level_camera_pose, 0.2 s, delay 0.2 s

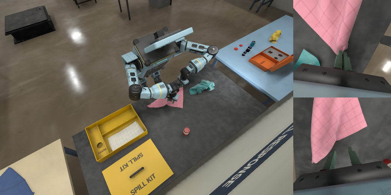R 164 1059 614, -1 100 1, 89 2 -45, 38. L 310 1142 853, 1 100 0, -51 0 86, 3. Base. Camera 1973, -5 85 53, 100 6 0
R541765404499600501589502455038 L578785463501600500449500586003 B500500500

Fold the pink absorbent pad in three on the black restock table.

R563763404499600501597501477038 L578785463501600500449500586004
